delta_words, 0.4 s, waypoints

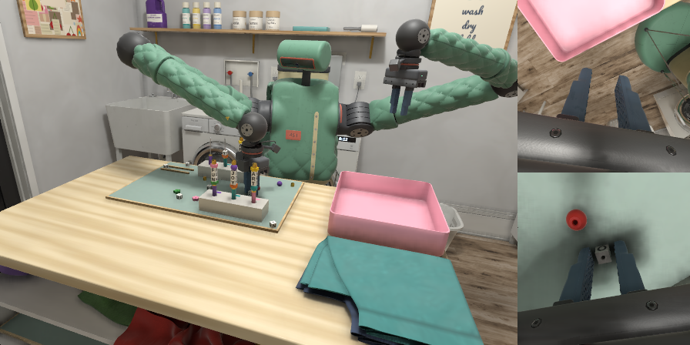R -10 438 970, 0 100 0, 66 0 -75, 25. L 431 172 1003, 0 100 0, -52 0 85, 27. Camera 1322, 1 36 93, 100 -3 0

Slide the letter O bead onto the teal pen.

R right 0 tipaway 0 close 15 L right 0
